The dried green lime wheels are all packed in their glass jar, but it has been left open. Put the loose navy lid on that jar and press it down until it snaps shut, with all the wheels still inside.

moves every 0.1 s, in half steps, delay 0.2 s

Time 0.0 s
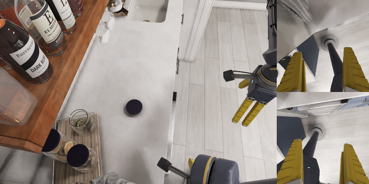C559 R581638318500600500540500591110e618589395 L530650256500600500540500592110e534549180

hold
R489506504501498504500
R470518512501496508500
R452530521501492514500
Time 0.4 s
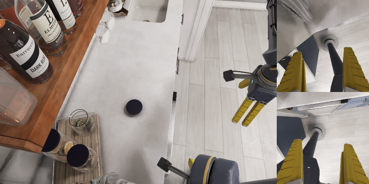C559 R581639318500600500540500592110e618589395 L530650256500600500540500592110e534549180

R435538527502488521500
R426544531503488525500
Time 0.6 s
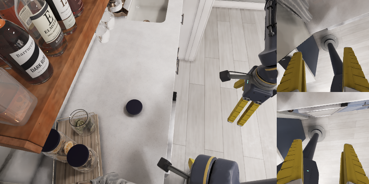C559 R578640319497600500539501592110e618590396 L530650256500600500540500592110e534549180

R419548534504486526500
R417550534504486526500
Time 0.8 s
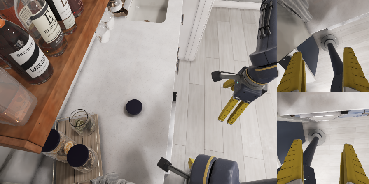C559 R571644322490599501535503594110e618593397 L530650256500600500540500592110e534549180

R417550534502486527500
R417550534503486529500
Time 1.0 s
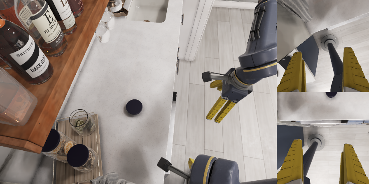C559 R560651327479598501528505596110e618597399 L530650256500600500540500592110e534549180

R415550535505486528500
R415548535505486528500
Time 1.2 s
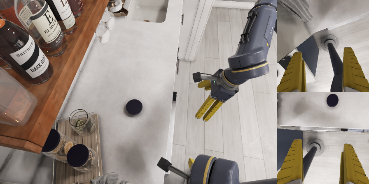C559 R551657330469595500523507597110e618602401 L530650256500600500540500592110e534549180

R415548535503486529500
R417550534502486527500
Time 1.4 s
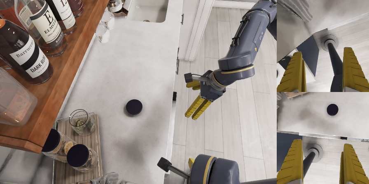C559 R542662334460592500517507598110e618608402 L530650256500600500540500592110e534549180

R417550534502486527500
R415550535503486529500
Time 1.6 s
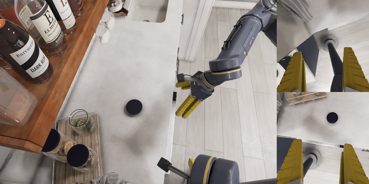C559 R535666337453588499512508599110e618615404 L530650256500600500540500592110e534549180

R417550534503486529500
R417550534505486528500e499580503
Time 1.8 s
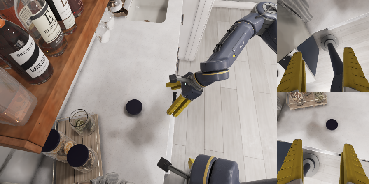C559 R523673342443582496504508600110e618622405 L530650256500600500540500592110e534549180

R417548534505486528500
R417548534503486529500
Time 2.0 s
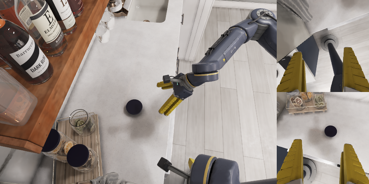C559 R514678345436576494498507600110e617629406 L530650256500600500540500592110e534549180

R419548534503486529500
R427546528502486527500
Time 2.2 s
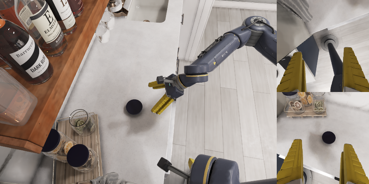C559 R505684349429570491492505600110e617638405 L530650256500600500540500592110e534549180

R440542521503488525500
R450544515503492518500
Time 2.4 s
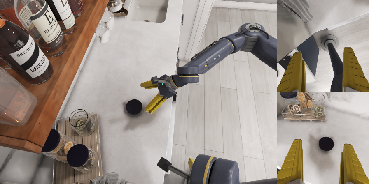C559 R496689353423563488486503599110e616645404 L530650256500600500540500592110e534549180

R455552511
R464550506500500504500
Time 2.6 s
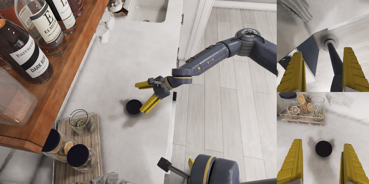C559 R490694355419557485482500598110e615651403 L530650256500600500540500592110e534549180

R477542501
R487526499
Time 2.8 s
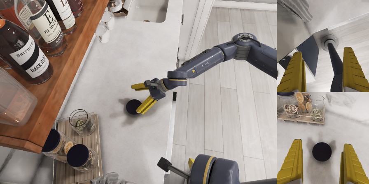C559 R486700356418555484481500598110e613656401 L530650256500600500540500592110e534549181

hold
R498502501
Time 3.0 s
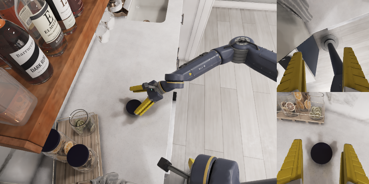C559 R484704356418555484481500598110e611659399 L530650256500600500540500592110e534549181

hold
hold
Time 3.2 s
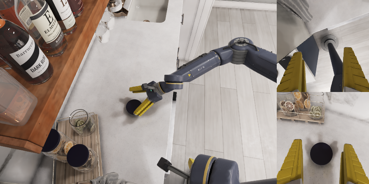C559 R483704356418554484481500598110e611660399 L530650256500600500540500592110e534549181

R502512499
R502530499
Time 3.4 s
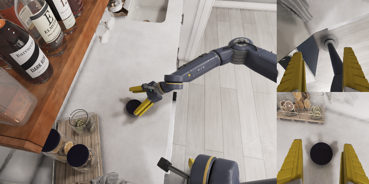C559 R483704356418554484481500598110e611660399 L530650256500600500540500592110e534549180

R500546500
R500550500500500500489
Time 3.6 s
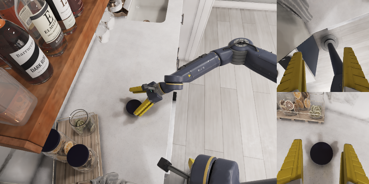C559 R483706356418554484481500598110e611661398 L530650256500600500540500592110e534549180

R502540499
R502528499500502500500
